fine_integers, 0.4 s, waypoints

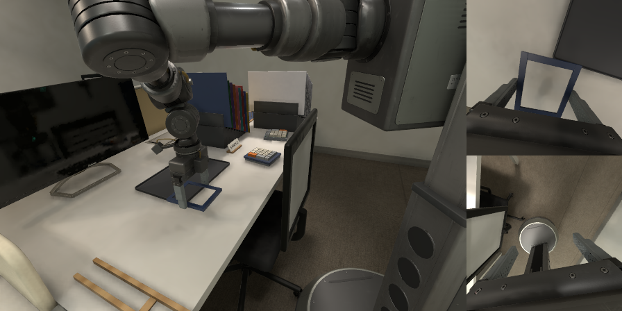R 351 -163 1034, 0 0 -100, 0 -100 0, 110. L 106 577 819, 0 1 -100, 87 -49 0, 99. Camera -436 486 1184, 90 -4 -43, -7 -100 -6
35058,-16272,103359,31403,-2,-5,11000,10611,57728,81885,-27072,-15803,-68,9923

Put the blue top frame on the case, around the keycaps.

35089,-16289,103382,31416,-3,-4,11000,23084,48027,81908,-26800,-16256,-16,9132
